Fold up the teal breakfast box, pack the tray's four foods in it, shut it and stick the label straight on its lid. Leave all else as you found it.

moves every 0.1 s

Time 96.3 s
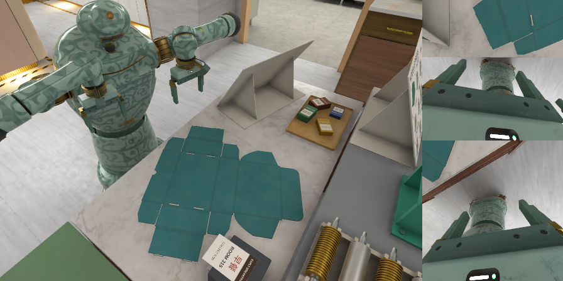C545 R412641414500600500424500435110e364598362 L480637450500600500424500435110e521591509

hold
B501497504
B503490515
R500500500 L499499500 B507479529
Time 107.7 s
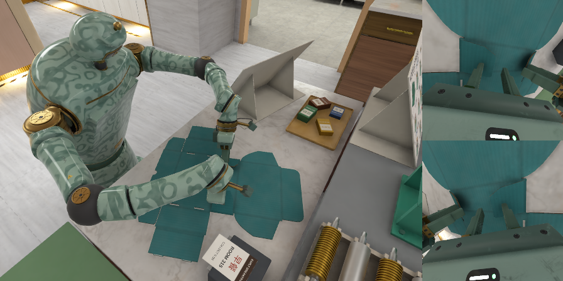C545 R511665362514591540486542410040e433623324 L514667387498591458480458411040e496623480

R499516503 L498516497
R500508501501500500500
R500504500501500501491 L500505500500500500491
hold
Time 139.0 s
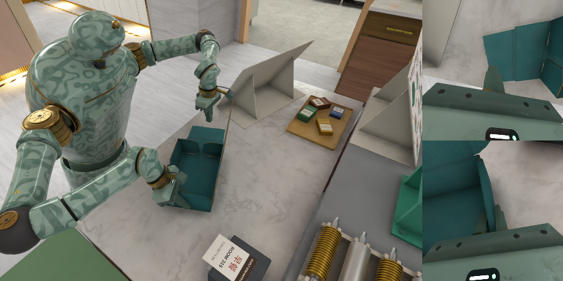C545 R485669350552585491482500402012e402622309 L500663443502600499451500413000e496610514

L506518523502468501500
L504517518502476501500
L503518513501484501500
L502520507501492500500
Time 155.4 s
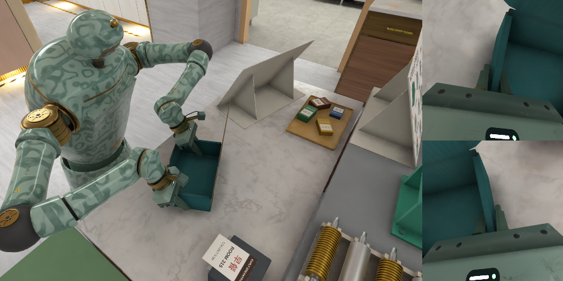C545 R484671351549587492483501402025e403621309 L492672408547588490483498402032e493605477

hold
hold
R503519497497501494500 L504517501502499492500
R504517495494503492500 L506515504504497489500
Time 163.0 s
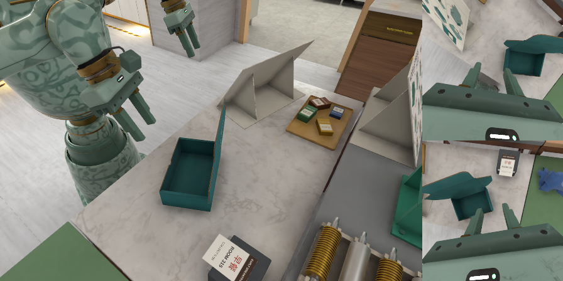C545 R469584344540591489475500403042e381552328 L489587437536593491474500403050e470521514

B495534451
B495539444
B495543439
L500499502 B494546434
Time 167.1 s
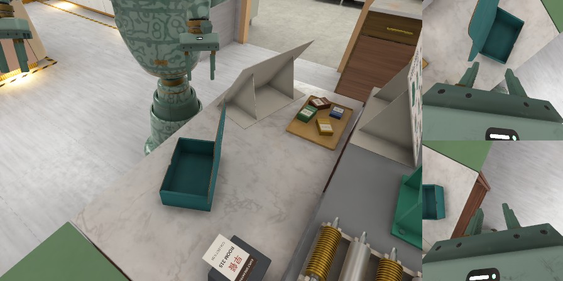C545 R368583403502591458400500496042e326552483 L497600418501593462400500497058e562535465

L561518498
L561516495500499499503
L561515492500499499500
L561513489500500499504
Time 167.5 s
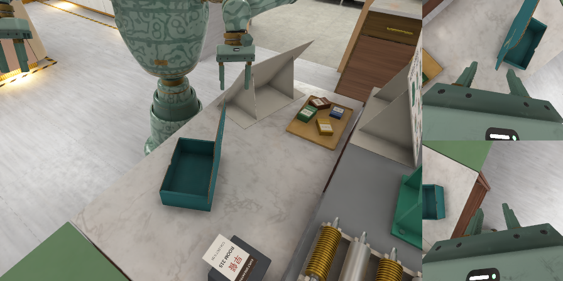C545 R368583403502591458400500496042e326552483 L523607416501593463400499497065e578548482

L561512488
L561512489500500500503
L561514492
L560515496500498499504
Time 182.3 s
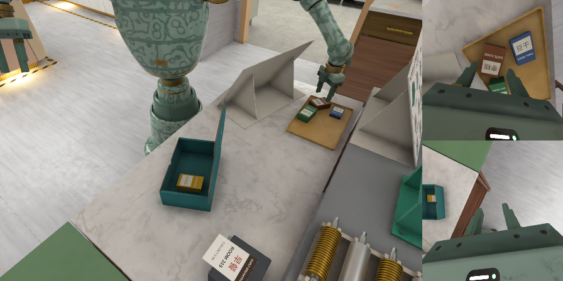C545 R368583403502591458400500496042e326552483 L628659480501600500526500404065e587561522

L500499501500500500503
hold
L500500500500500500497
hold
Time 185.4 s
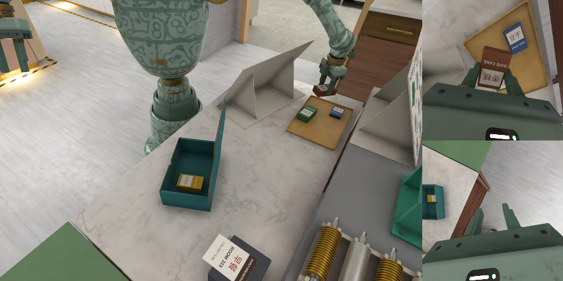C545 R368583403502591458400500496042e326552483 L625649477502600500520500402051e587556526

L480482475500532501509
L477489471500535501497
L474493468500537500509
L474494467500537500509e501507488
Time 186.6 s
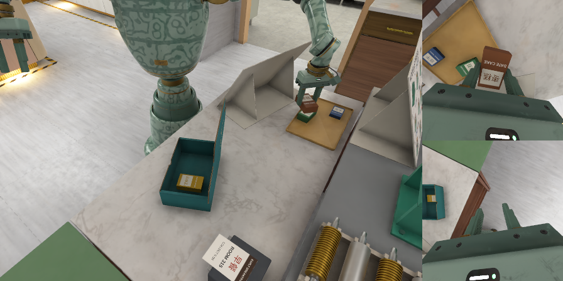C545 R368583403502591458400500496042e326552483 L590638438501600498401500489050e587559509

L464490478500530501500
L458488479500523501500
L450485480500512500500
L443482483500504500500
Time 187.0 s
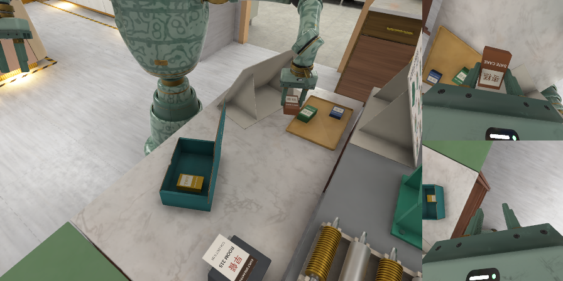C545 R368583403502591458400500496042e326552483 L571632430500600498402500517050e586561501

L439480487
L439479492e494496476
L439478496e492494475
L438477498e489495471
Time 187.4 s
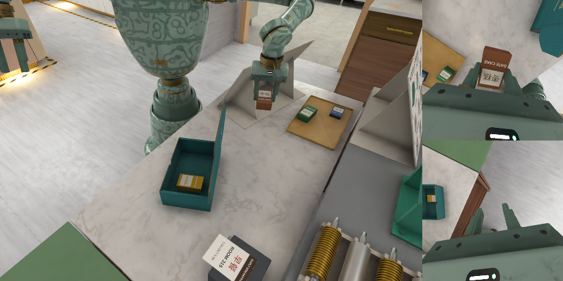C545 R368583403502591458400500496042e326552483 L544623427500600498402500518050e583560490

L438479499
L438479497
L438481496
L437483492
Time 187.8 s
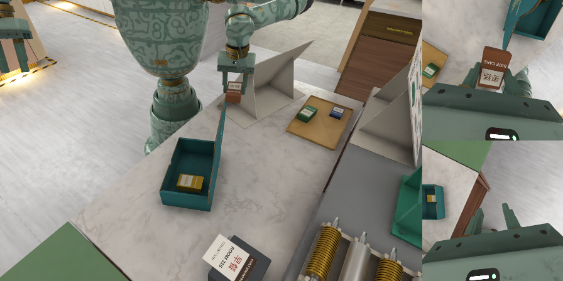C545 R368583403502591458400500496042e326552483 L518615425500600499402500518050e575557475

L438490485
L442499477
L453513467
L464526459
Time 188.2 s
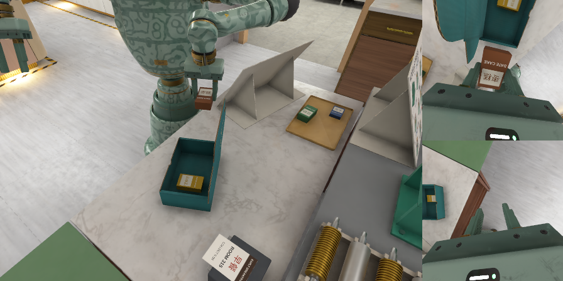C545 R368583403502591458400500496042e326552483 L497615416500600500402500518050e557556456

L474537456
L481544457
L488549464498500500500
L493551471
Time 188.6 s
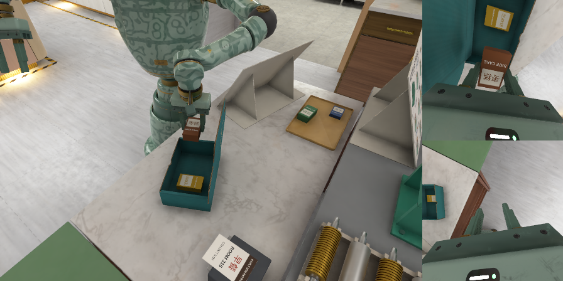C545 R368583403502591458400500496042e326552483 L486636397500600500402500518050e541567446

L498543480
L501532487
L502518493
hold
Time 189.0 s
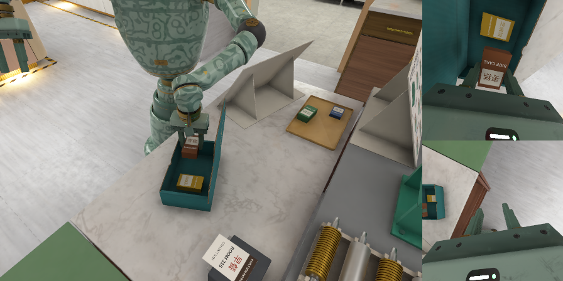C545 R368583403502591458400500496042e326552483 L485647392500600498402500518050e534575445

hold
hold
hold
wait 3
L501499501
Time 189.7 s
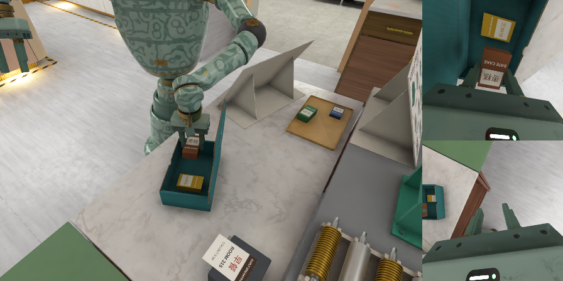C545 R368583403502591458400500496042e326552483 L486647392500600498402500518050e534576445

hold
hold
hold
L501512500
L501526500
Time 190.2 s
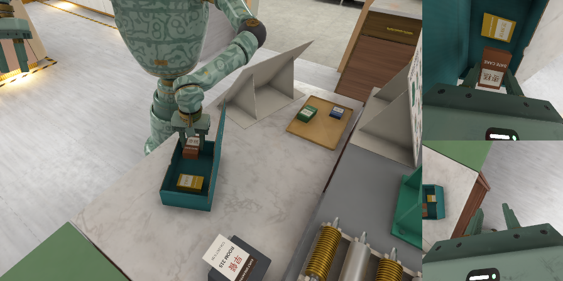C545 R368583403502591458400500496042e326552483 L486649392500600498402500518050e534577445

L500538501
L499540501
L500535501
L500525500
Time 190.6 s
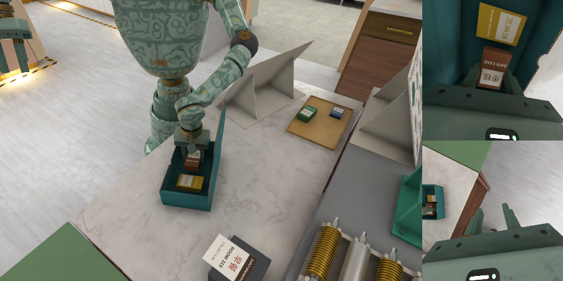C545 R368583403502591458400500496042e326552483 L486665392500600499402500518050e529585447

L501518500
L500513501
L500507501
L500501500500500500510
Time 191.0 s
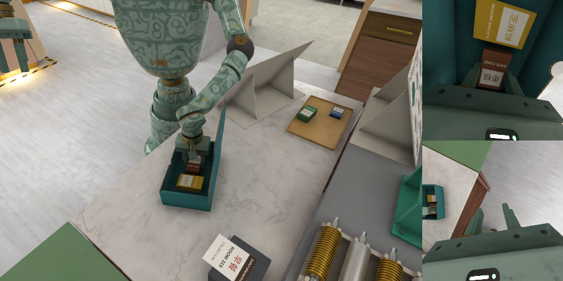C545 R368583403502591458400500496042e326552483 L486671392500600498402500518050e526589447

L500501500500500500509
hold
hold
hold
hold
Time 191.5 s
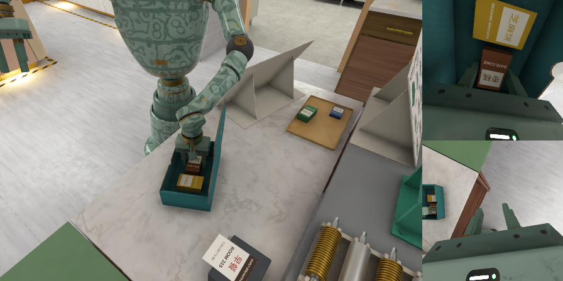C545 R368583403502591458400500496042e326552483 L486672392500600498402500518059e526589447

hold
L500485502
L500469504e516480497
L501453505
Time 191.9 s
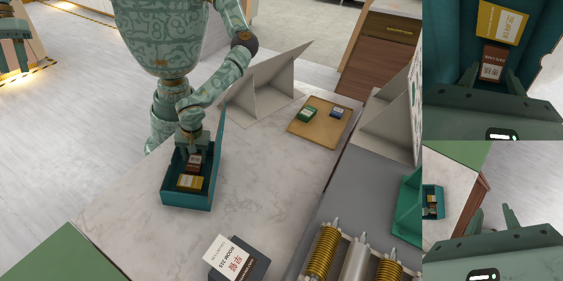C545 R368583403502591458400500496042e326552483 L486663393499600498402500518059e530585447

L502443507
L502437508
L502436511
L504439521
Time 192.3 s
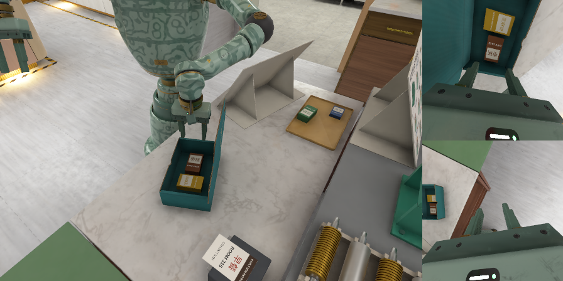C545 R368583403502591458400500496042e326552483 L487640396499600498402500518059e539571446

L508445532
L512457545
L517469553501500500503
L530481551
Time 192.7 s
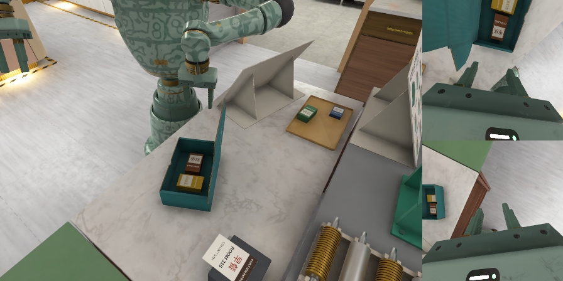C545 R368583403502591458400500496042e326552483 L493620417499600497402500518062e554560453

L544490543
L555499530
L562506518501499500504
L565512507
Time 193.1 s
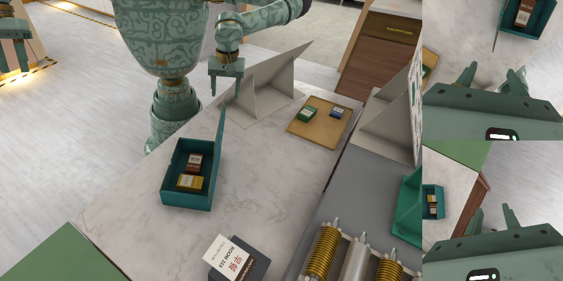C545 R368583403502591458400500496042e326552483 L517621427499600497401499517066e572560471

L565515501501500499500
L564515498
L564515497501500499504
L565515497
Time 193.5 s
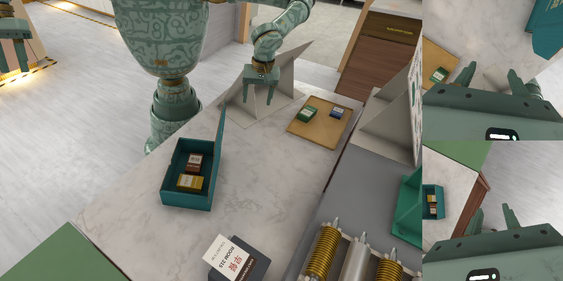C545 R368583403502591458400500496042e326552483 L544627426499600499401500517070e581561486

L564515497
L564515497
L563515498499500500503
L563515500
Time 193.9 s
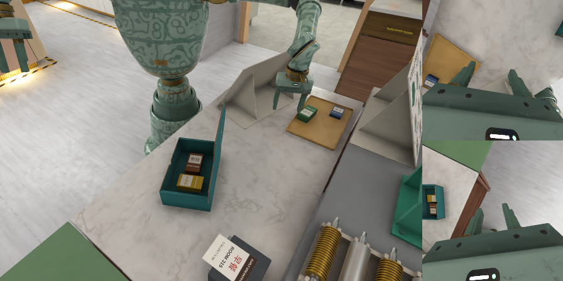C545 R368583403502591458400500496042e326552483 L568633424499600499402499517073e584562494

L563514504
L563513510500499499500
L562512515499496499504
L560511521495484498500
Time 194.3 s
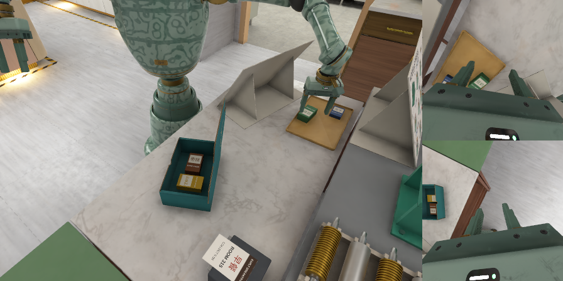C545 R368583403502591458400500496042e326552483 L599640429500600497401500512077e585562497

L558510527492472496500
L555508534491466495500
Re501500500 L551506540491465496504e505493532
L549504544491465496500
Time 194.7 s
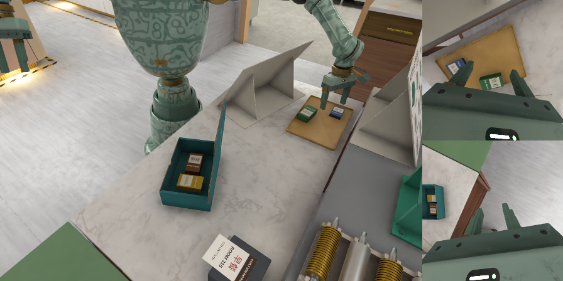C545 R368583403502591458400500496042e326552483 L622643444509599487407504463081e587560508

L546504545491466496500
L543506546491467496500
L539512542491468496503
L531525533494476497500
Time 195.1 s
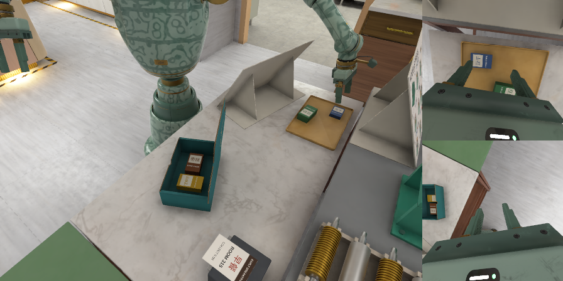C545 R368583403502591458400500496042e326552483 L640648462522596482435500424084e587557519

L522537523497487498500
L511537511499495499500
L504529502499499499500
L500516499
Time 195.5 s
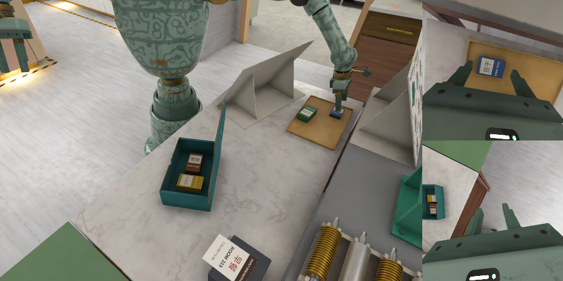C545 R368583403502591458400500496042e326552483 L644662467525595482442500419084e587562511

L500505500
hold
hold
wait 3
L499500500
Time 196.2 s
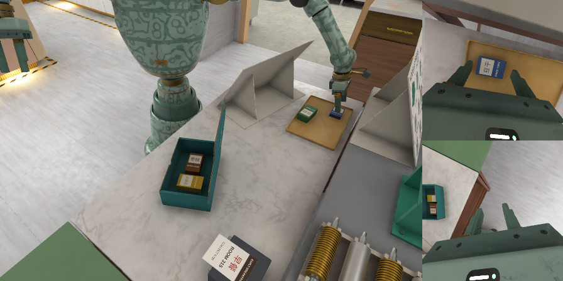C545 R368583403502591458400500496042e326552483 L644663467525595482441500419084e587563509

hold
hold
hold
L498509501
L497518502
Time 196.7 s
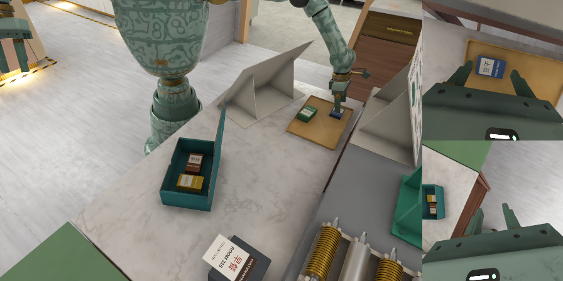C545 R368583403502591458400500496042e326552483 L644664467525595482441500419084e587563508

L498517502
L500512501500500500497
L500509500
L500508500500501500497
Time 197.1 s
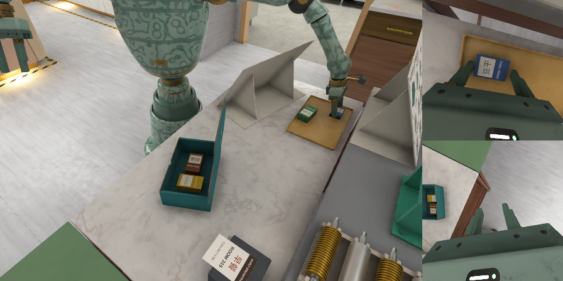C545 R368583403502591458400500496042e326552483 L643670467525595482441500419081e586567503

L500505501
L500502500500500500497
L500499500
L500499500500500500497
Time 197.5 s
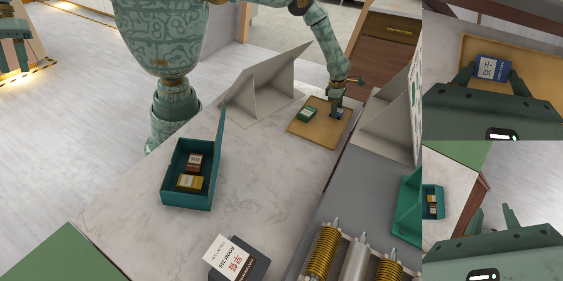C545 R368583403502591458400500496042e326552483 L643672467525595482441500419075e585568502

hold
hold
hold
L500486501500500500497
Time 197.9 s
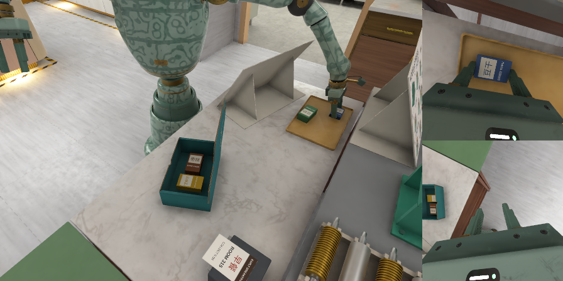C545 R368583403502591458400500496042e326552483 L643671467524595482441500419071e585568502

L499470501500500500496
Re500500499 L496455499500499500500e506472535
L492446493500501500500e503470533
L482448479500510499500e501475527
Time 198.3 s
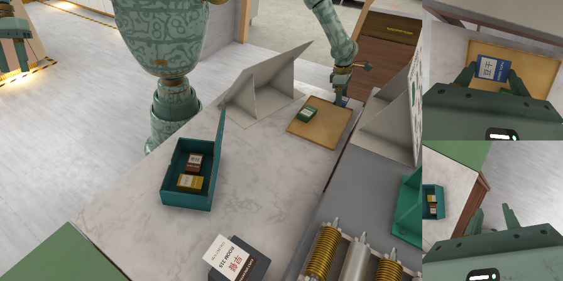C545 R368583403502591458400500496042e326552483 L641652465524595481439500421070e587557515

L470459465500519500496
L461473455500524500509
L457483451500525501497
L455487450500525501500
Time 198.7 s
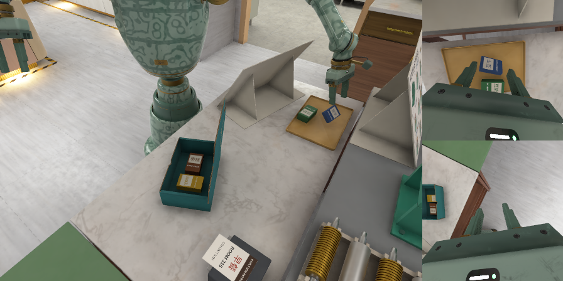C545 R368583403502591458400500496042e326552483 L624641445517595474416500446066e587554518

L455488450500525501500
L455487452500525500497
L454487453500525500500
L456488459500523501497
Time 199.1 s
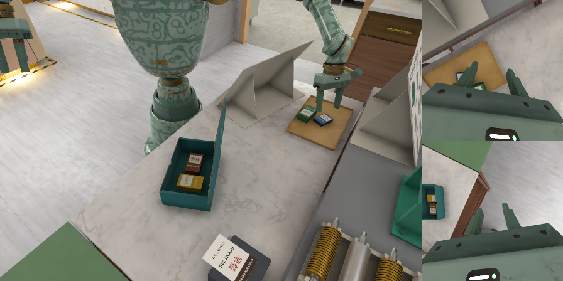C545 R368583403502591458400500496042e326552483 L605635425506595470402500480060e587557509

L473493477500514501500
L492497494499504500497
L500499501499500500500
L501500502500500500497
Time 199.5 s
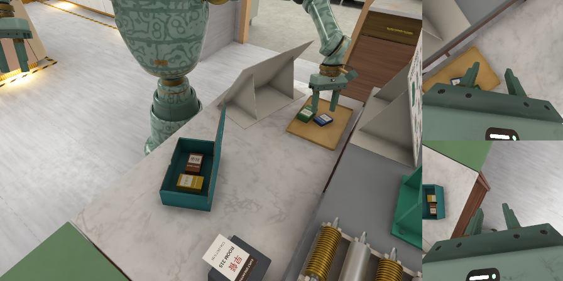C545 R368583403502591458400500496042e326552483 L600634422504595469401500488054e587559506

hold
L500500500500500500497
hold
L500499501500500500497
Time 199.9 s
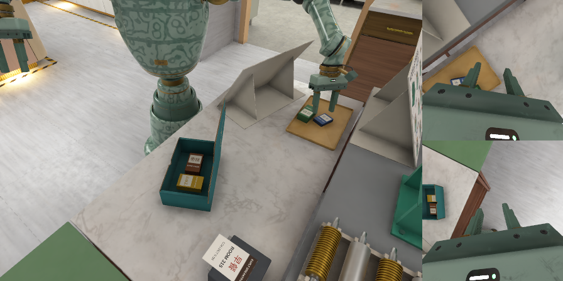C545 R368583403502591458400500496042e326552483 L600634422504595470401500488048e587559506

hold
L500499500500500500497
hold
L500500500500500500497
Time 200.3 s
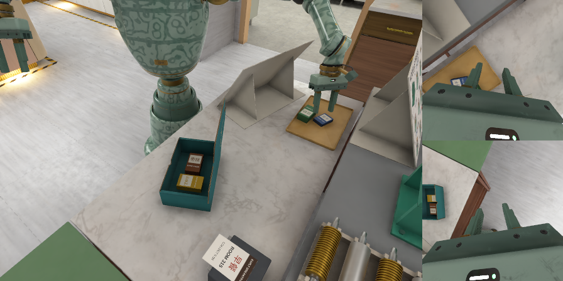C545 R368583403502591458400500496042e326552483 L600634422504595470401500488042e587559506

hold
L500500501500500500497
L500499501
L500499501500500500497
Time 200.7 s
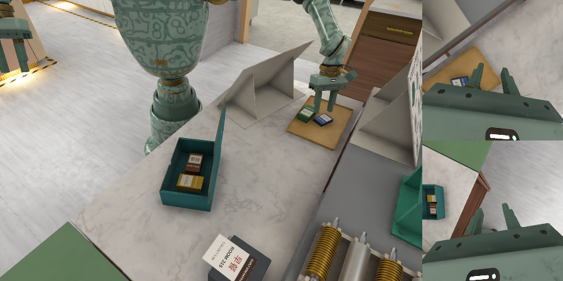C545 R368583403502591458400500496042e326552483 L600634422504595470401500488036e587559506

hold
L500500500500500500497
hold
L500499500500500500497
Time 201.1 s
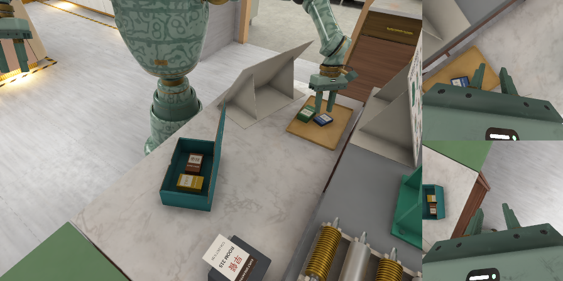C545 R368583403502591458400500496042e326552483 L600634422504595470401500488030e587559506

hold
L500499501500500500497
hold
L500500501500500500497
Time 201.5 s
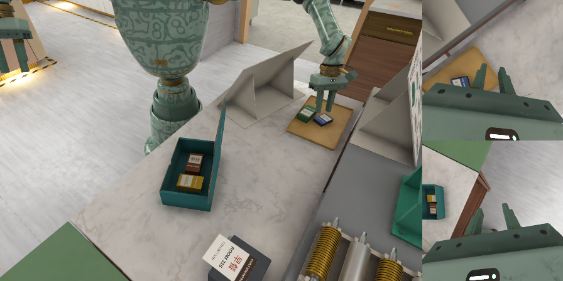C545 R368583403502591458400500496042e326552483 L600634422504595470401500488024e587559506

hold
L500500500500500500497
hold
L500499500500500500497
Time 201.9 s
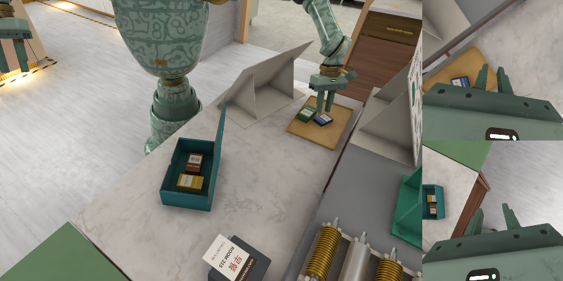C545 R368583403502591458400500496042e326552483 L600634422504595470401500488021e587559506

hold
L500499500499500500497
hold
L500500501500500500497
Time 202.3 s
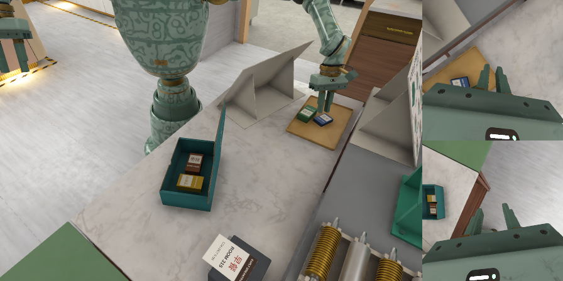C545 R368583403502591458400500496042e326552483 L601634421504595469401500488015e587559506

hold
L499500500500500500497
hold
L500499501500500500497
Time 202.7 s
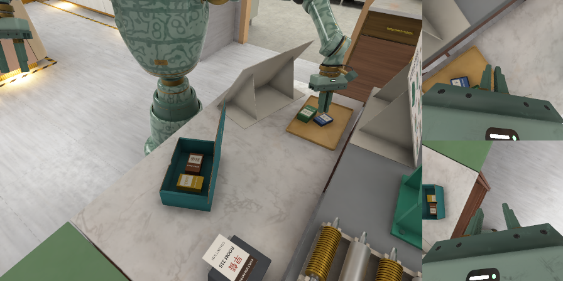C545 R368583403502591458400500496042e326552483 L600634421504595469401500488000e587559506

hold
L500499501500500500540
L503504505500498500540
L510511514501495500540
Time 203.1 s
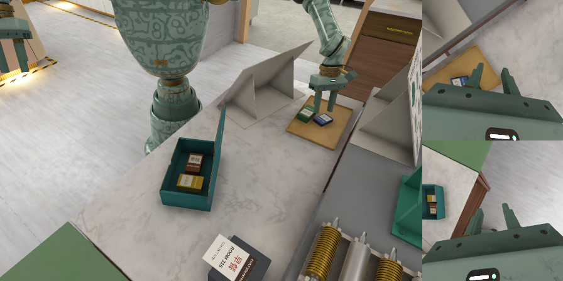C545 R368583403502591458400500496042e326552483 L601635422504595470401500487040e587559506

L517520524501492500540
L522527532502489501530
L526531538502488501500
L528533541502487501500
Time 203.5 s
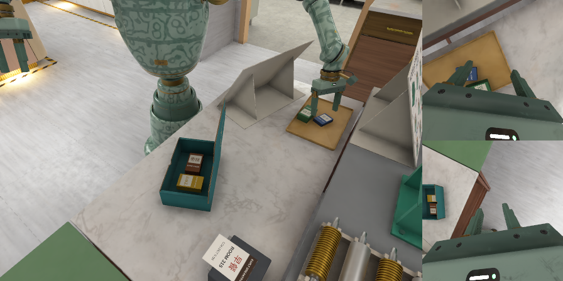C545 R368583403502591458400500496042e326552483 L611648437508596474404499470085e587557510

L528532541502487500500
L527530539502487500500
L522525532502489500500
L516519524501492500500
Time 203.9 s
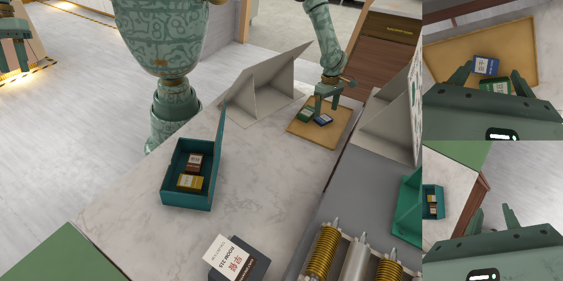C545 R368583403502591458400500496042e326552483 L622660452512597478411500454085e587558511

L510511514501495500500
L504504506
hold
hold
hold
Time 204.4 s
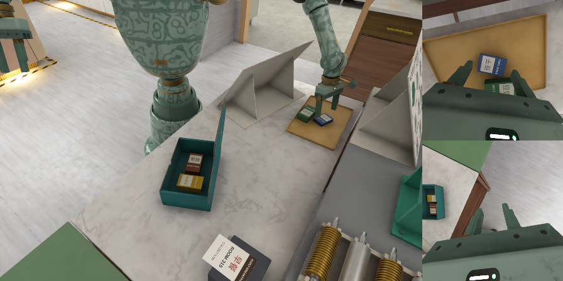C545 R368583403502591458400500496042e326552483 L624662455512597479413500451085e587559510

L500510501
L499519501500500500497
L500520500
L500515500500501500497
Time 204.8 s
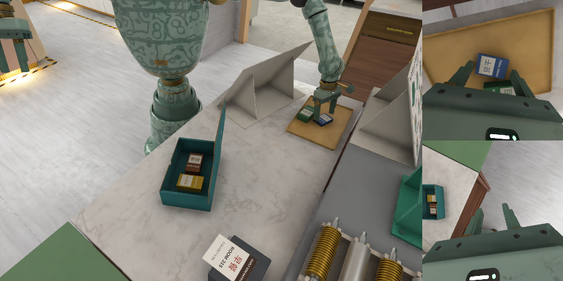C545 R368583403502591458400500496042e326552483 L624668455512597479413500451082e586563507

L500511501
L500508501500500500497
hold
L500501500
